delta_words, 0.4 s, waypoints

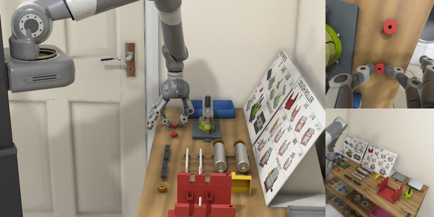R 45 726 1977, 0 100 0, -99 0 -11, 21, tips 0 -24 175, 30 101 174, 0 21 177, -30 95 177. Base. Camera 1551, 0 32 95, 100 0 0

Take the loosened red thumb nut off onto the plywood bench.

R right 1 tipaway 0 open 8t500495500i500500500m500505501r500500500 B500500500
